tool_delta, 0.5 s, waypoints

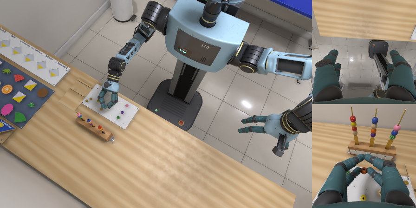R -203 982 379, -26 47 -84, -95 0 30, 0, tips 19 -5 130, 19 8 130, -19 14 131, -19 -15 131. L 387 622 149, 0 100 0, -89 0 46, 112, tips 19 66 131, 19 -66 131, -19 -66 131, -19 66 131. Base. Camera 1078, 6 93 37, 100 -6 0

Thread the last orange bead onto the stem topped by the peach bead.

R604573495478494513500t500502499i500496499m500494498r500506498 L500500500500500500500 B500500500
